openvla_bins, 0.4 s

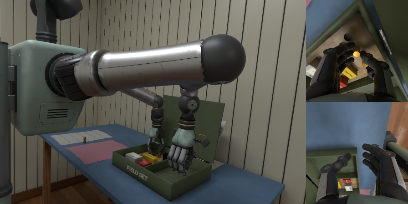R 109 236 713, -7 99 12, -71 3 -70, 28, tips 0 -24 145, 23 22 146, 0 22 146, -23 22 147. L 11 292 1175, -7 99 9, 99 6 8, 14, tips 0 16 145, 23 -14 147, 0 -16 147, -23 -13 147. Base. Camera 1266, 7 -99 -11

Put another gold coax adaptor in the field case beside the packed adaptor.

128 128 128 128 128 128 58 128 128 128 128 128 128 128 128 128 128 128 128 128 128 128 128 128 128 32 128 130 128 128 127 128 128 125 129 128 128 128 128 128 128
